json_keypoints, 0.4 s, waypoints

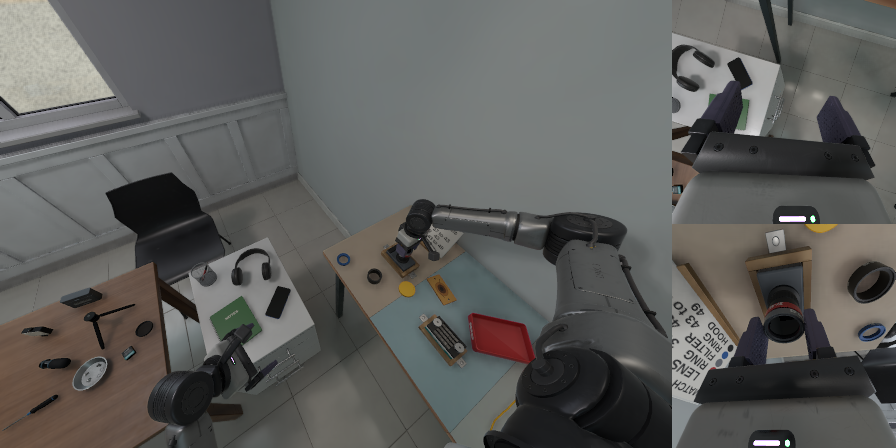R 380 -532 101, 0 0 -100, 13 99 0, 46. L 427 17 163, 13 -68 -72, -98 0 -18, 94. Base. Camera 217 -51 770, 48 -42 -77, -66 -75 0
{"right": {"points": [380.1, -532.7, 221.4, 375.5, -564.9, 101.2, 384.4, -499.3, 101.5]}, "left": {"points": [411.3, 98.3, 249.4, 370.4, 16.9, 152.7, 482.6, 16.5, 172.8]}, "base": [0.0, 0.0, 0.000]}

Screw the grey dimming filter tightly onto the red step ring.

{"right": {"points": [380.0, -532.3, 222.2, 369.4, -562.1, 102.0, 390.6, -501.4, 102.3]}, "left": {"points": [411.0, 98.4, 249.5, 370.1, 16.9, 152.9, 482.3, 16.6, 172.9]}, "base": [0.0, -0.2, 0.000]}
